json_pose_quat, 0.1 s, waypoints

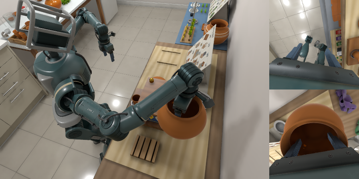R 434 -524 354, 0 0 -100, -85 -53 0, 89. L 318 140 204, -1 0 -100, 28 -96 0, 78. Base. Camera 155 -794 955, 20 60 -78, 90 -42 -9
{"right": {"position": [0.434, -0.524, 0.354], "rotation": [0.001, 0.875, -0.484, 0.001], "gripper": 0.089}, "left": {"position": [0.318, 0.140, 0.204], "rotation": [0.001, 0.990, 0.142, -0.003], "gripper": 0.078}, "base": [0.000, 0.000, 0.000]}

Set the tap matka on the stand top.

{"right": {"position": [0.448, -0.453, 0.362], "rotation": [-0.002, 0.953, -0.302, 0.001], "gripper": 0.110}, "left": {"position": [0.318, 0.141, 0.204], "rotation": [0.001, 0.990, 0.138, 0.000]}}
